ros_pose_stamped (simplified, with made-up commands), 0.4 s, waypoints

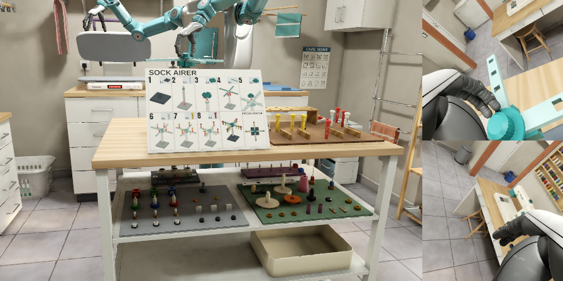R 389 -551 1312, 0 0 -100, 100 0 0, 96, tips 15 -12 123, 21 106 124, 4 106 125. L 433 156 1193, -1 0 -100, -97 24 1, 48, tips 16 -15 124, 24 -78 125, 6 -78 125. Base. Camera 1560 1115 1208, -78 -56 -27, -59 81 2
right_pose: {position: {x: 0.3887, y: -0.5511, z: 1.3119}, orientation: {x: 0.707, y: 0.707, z: 0.000, w: 0.000}}
right_gripper: {position: 0.0960}
right_thumb: {thumb_x: 0.0150, thumb_y: -0.0120, thumb_z: 0.1231}
right_index: {index_x: 0.0212, index_y: 0.1056, index_z: 0.1242}
right_middle: {middle_x: 0.0040, middle_y: 0.1063, middle_z: 0.1253}
left_pose: {position: {x: 0.4330, y: 0.1564, z: 1.1931}, orientation: {x: 0.616, y: -0.788, z: -0.001, w: 0.004}}
left_gripper: {position: 0.0478}
left_thumb: {thumb_x: 0.0156, thumb_y: -0.0151, thumb_z: 0.1241}
left_index: {index_x: 0.0238, index_y: -0.0776, index_z: 0.1249}
left_middle: {middle_x: 0.0062, middle_y: -0.0782, middle_z: 0.1254}
base: {forward: 0.0000, left: 0.0000, turn_left: 0.000}

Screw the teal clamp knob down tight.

right_pose: {position: {x: 0.3890, y: -0.5515, z: 1.3114}, orientation: {x: 0.707, y: 0.707, z: 0.000, w: 0.000}}
left_pose: {position: {x: 0.4341, y: 0.1558, z: 1.1934}, orientation: {x: 0.803, y: -0.596, z: 0.001, w: 0.001}}
left_gripper: {position: 0.0338}
left_thumb: {thumb_x: 0.0147, thumb_y: -0.0227, thumb_z: 0.1242}
left_index: {index_x: 0.0238, index_y: -0.0708, index_z: 0.1249}
left_middle: {middle_x: 0.0062, middle_y: -0.0695, middle_z: 0.1253}
